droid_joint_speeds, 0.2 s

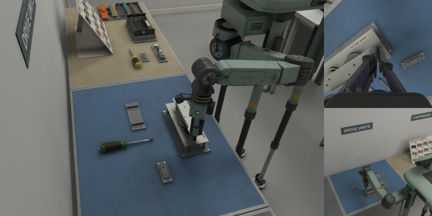R joints -109 102 77 110 75 97 32, 502 364 103, 1 1 -100, 57 82 2, 3. Torso joints 589. Base. Camera 831 999 814, -23 -72 -66, -96 28 2

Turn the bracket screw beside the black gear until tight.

[-0.01, -0.01, -0.01, 0.01, -0.01, -0.01, -0.02, 1.00, 0.000, 0.000, 0.000, 0.00]
